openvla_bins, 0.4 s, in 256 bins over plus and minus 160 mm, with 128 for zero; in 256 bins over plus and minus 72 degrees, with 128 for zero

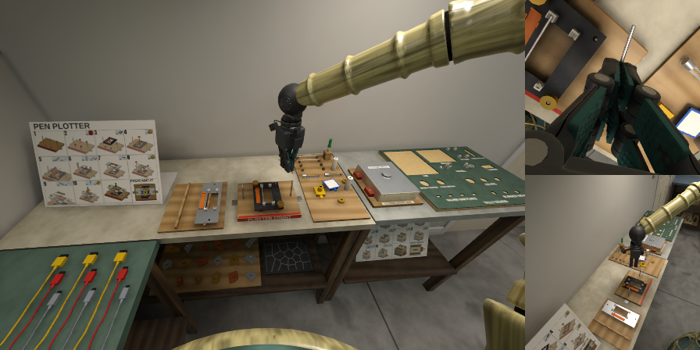R 88 -36 715, 0 77 64, 89 -30 36, 2. Base. Head -3 39. Camera 550, 0 -78 -63

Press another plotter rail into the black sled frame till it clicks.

92 182 121 128 155 149 0 128 128 128 128 128
